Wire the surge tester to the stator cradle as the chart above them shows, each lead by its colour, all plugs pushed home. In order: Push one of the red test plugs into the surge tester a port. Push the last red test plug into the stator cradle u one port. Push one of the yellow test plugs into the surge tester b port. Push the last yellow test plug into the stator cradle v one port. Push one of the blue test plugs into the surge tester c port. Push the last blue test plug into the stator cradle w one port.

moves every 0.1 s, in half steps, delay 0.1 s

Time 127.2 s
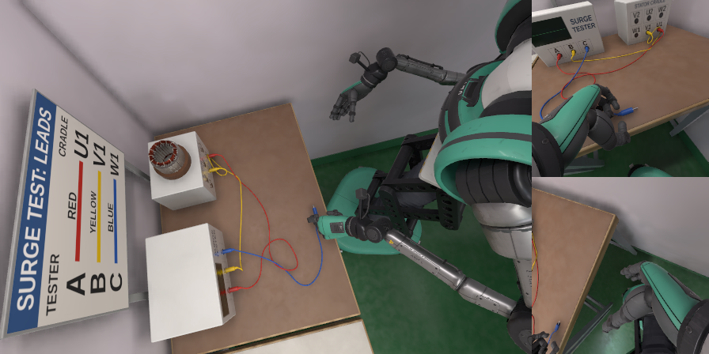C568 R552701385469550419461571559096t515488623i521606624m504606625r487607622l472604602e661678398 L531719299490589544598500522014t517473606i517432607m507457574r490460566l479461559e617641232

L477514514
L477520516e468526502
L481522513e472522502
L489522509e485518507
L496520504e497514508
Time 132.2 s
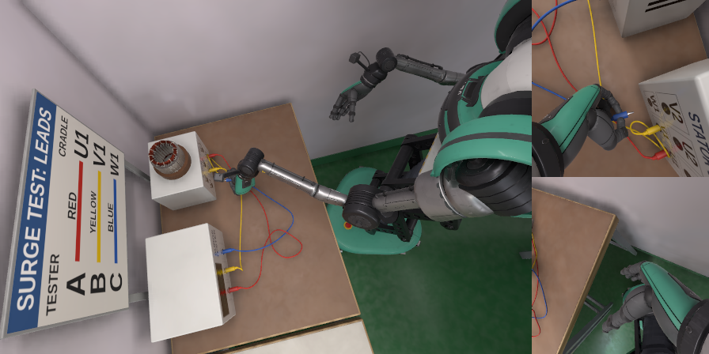C568 R552701385469550419461571559096t515488623i521606624m504606625r487607622l472604602e661678398 L448716332443565550483431571001t517466606i519445608m507455563r490457556l478459551e551669296

L481508493
Li503515491
Lt502489494i502511494
Lt501492496i501508496
hold
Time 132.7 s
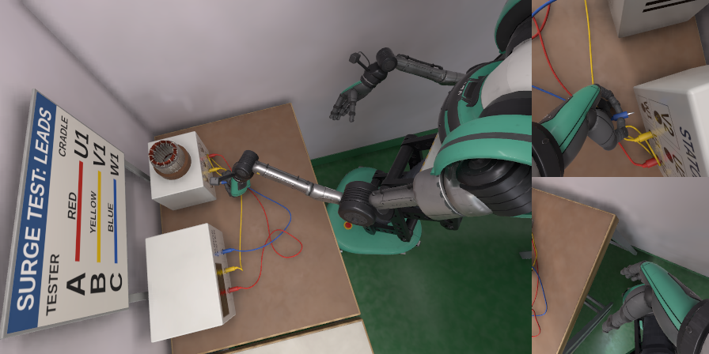C568 R552701385469550419461571559096t515488623i521606624m504606625r487607622l472604602e661678398 L446717331441564549482431570001t517466607i520444608m507455563r490457556l478459551e549668297

hold
hold
L496502498502500494500
L492502497503500488500
L488502497503500486500
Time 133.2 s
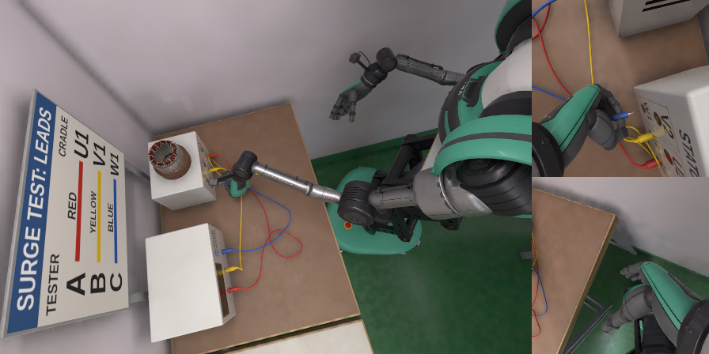C568 R552701385469550419461571559096t515488623i521606624m504606625r487607622l472604602e660678398 L445718331444566549479431569001t517466607i518444608m507455563r490457556l478459551e547666298

L488502497503500488500
L488502497501500492500
L486500497
L484498495
L484498495
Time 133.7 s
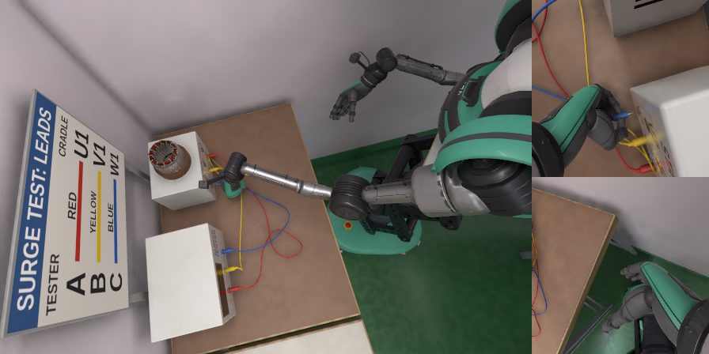C568 R552701385469550419461571559096t515488623i521606624m504606625r487607622l472604602e661678398 L442718330448569550475431568001t517466607i518444608m507455563r490457556l478459551e541661300

L486500497
L490498499
L494500498
Lt502491496i502509495
Lt502489495i502511494
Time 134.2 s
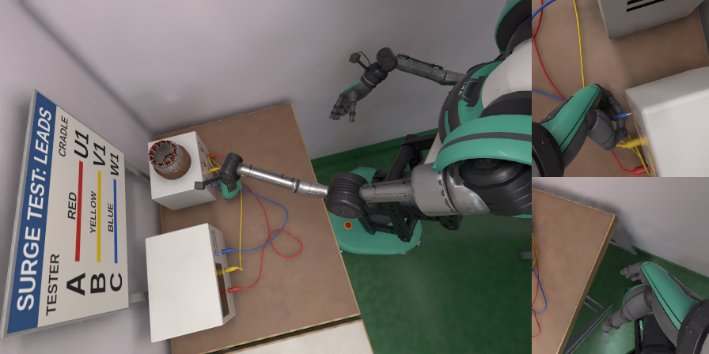C568 R553701385469550419461571559096t515488623i521606624m504606625r487607622l472604602e661678398 L440718330448569550475432569001t516466607i518444608m507455563r490457556l478459551e540659300

Lt502488494i502512493
Lt503484491i503515490
L494500500500498500500t504478486i504520485
L488496499t504477485i502522484
L486498497500498500500t505477485i504522484
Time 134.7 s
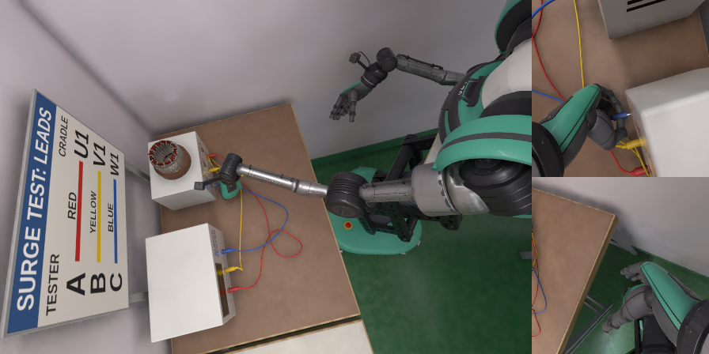C568 R553701385469550419461571559096t515488623i521606624m504606625r487607622l472604602e661678398 L439718329447569550475432568001t516466607i519445608m507455563r490457556l478459551e539659301

L484500495
L480498495
L475498492
L475500492
L477498492
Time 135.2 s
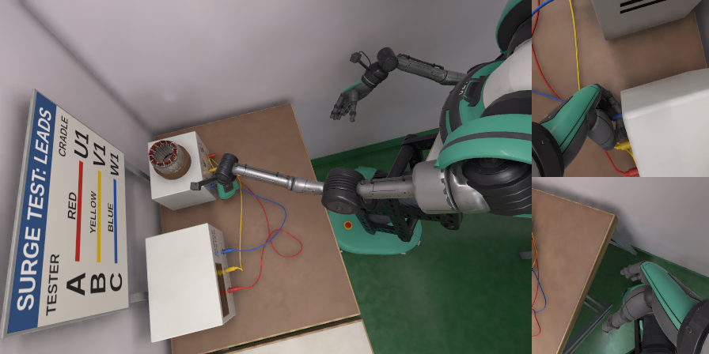C568 R553701385469550419461571559096t515488623i521606624m504606625r487607622l472604602e661678398 L437718329448569549474432568001t514465606i519444608m507455563r490457556l478459551e536655302

L477500492
L479500492
L486500495
L494500498
L500500498
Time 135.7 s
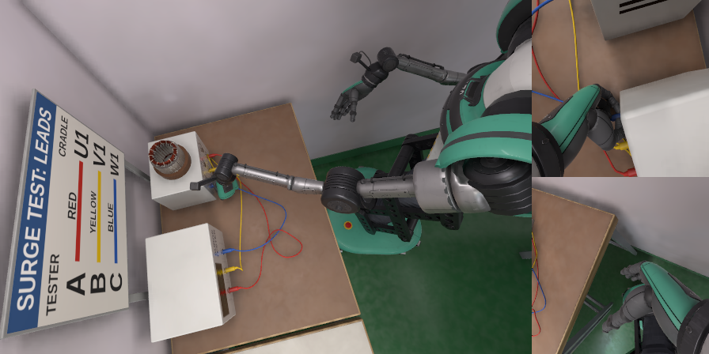C568 R553701385469550419461571559096t515488623i521606624m504606625r487607622l472604602e661678398 L437718329447569549474432568000t514465606i519444609m507455563r490457556l478459551e536655302

L504500498
L504500498
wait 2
Lt505477485
L500500500t504483491i503515489m500501503r500501502l500500501
Lt503497497i501500496m500502507r500501503l500501503
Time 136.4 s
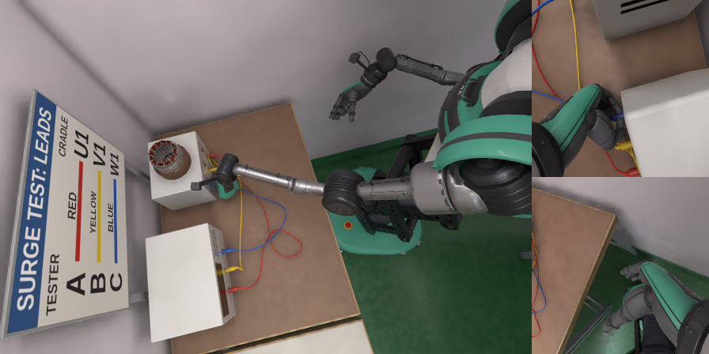C568 R552701385469550419461571559096t515488623i521606624m504606625r487607622l472604602e660678398 L437718329447569549474432568001t515465607i519445609m507455563r490457556l478459551e537657301

L500500498t502507500i499489499m500501507r500502508l500501505
Lt502508500i498487499m500501508r500501505l500501504
Lt501510501i497487500m499500506
Lt501505500i499495500r500500502l500500502
Lt500501500i500500501m500500502
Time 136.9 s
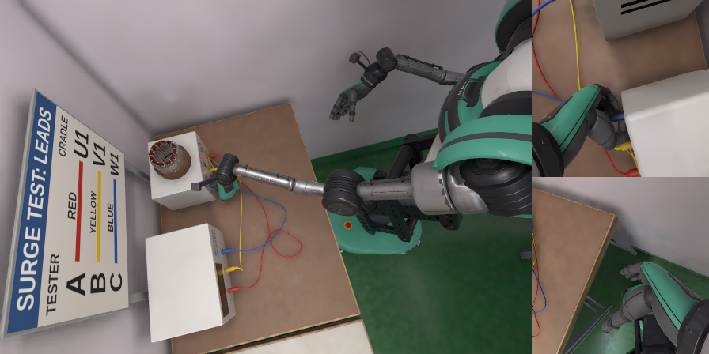C568 R552701385469550419461571559096t515488623i521606624m504606625r487607622l472604602e660678398 L437719329447569549474432568015t517474607i517431607m506457573r490459562l478460556e537657301

L500498502i500502501r500500502
Lr500500502l501500501
hold
L504496496r500501501
L506490494r500501501l500501501
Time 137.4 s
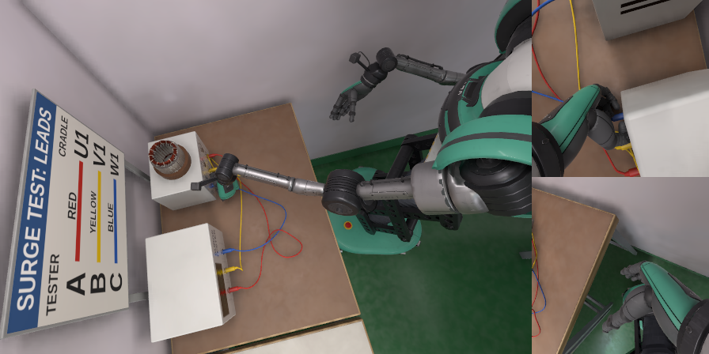C568 R552701385469550419461571559096t515488623i521606624m504606625r487607622l472604602e660678398 L437718329447569549474432568014t517474607i517432608m506457575r490459565l479460558e537657301

L513484491
L519478489
L533468492500502500500l501500501
L548456498500504502500
L568448507498512504500
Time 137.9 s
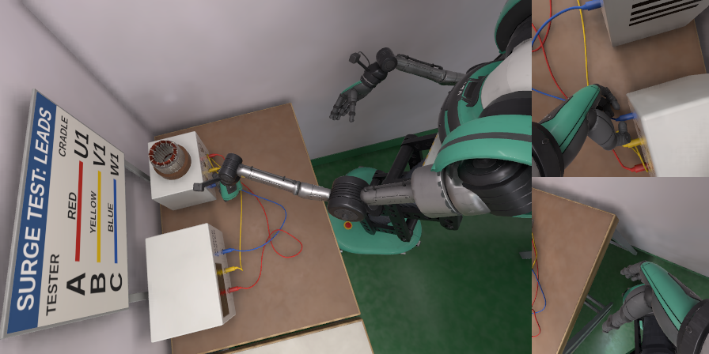C568 R552701385469550419461571559096t515488623i521606624m504606625r487607622l472604602e660678398 L443712327447569550475432568014t517474607i517432608m506457575r490460566l479461559e545664296

L581442516494520506500e555542466
L590440527491528507500e555536462
L596438531491534509500
L598438533493536512500
L596440533493534510500
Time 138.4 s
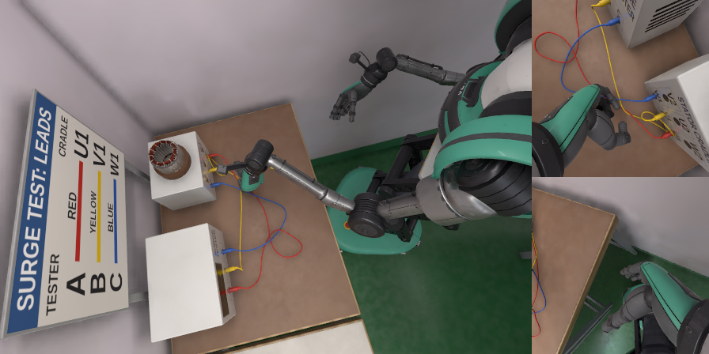C568 R552701385469550419461571559096t515488623i521606624m504606625r487607622l472604602e660678398 L466696332454569556496435576014t517474607i517432608m506457575r490460566l479461560e560674287

L584448528495528508500
L568456523497522508500
L549468518498516506500
L533480515498512502500
L516490507e501498492
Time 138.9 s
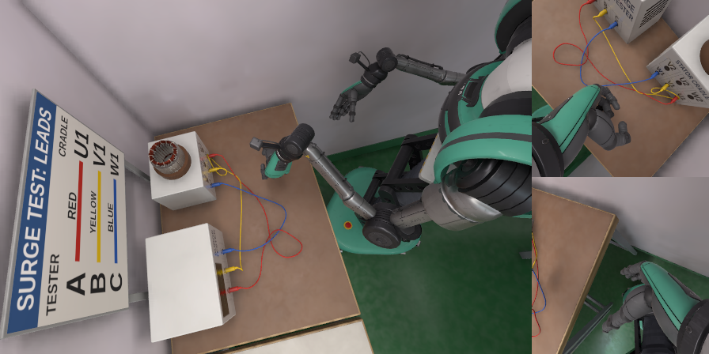C568 R553701385469550419461571559096t515488623i521606624m504606625r487607622l472604602e660678398 L485684339461568562516439577014t517474607i517432608m506457575r490460566l479461560e566676284

L504496502500502500500e498498494
Le498500498
L500500500
hold
hold
